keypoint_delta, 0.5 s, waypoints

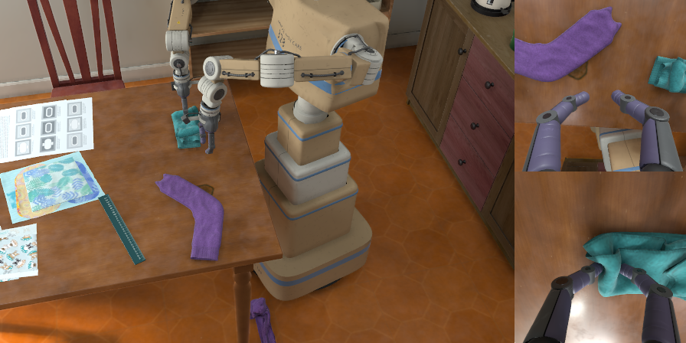R -257 1474 1748, 1 100 -1, 17 -1 -99, 22, tips 0 -4 147, 0 34 146. L -154 1344 1421, -14 99 1, -37 -6 93, 30, tips 0 24 146, 0 -23 146. Base. Camera 2265, 1 72 70, 100 -1 0

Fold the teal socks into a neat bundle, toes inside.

R500503500504499481496500523t500532478i500450478 L500500500502500496498500504t500500500i500499500 B500500500
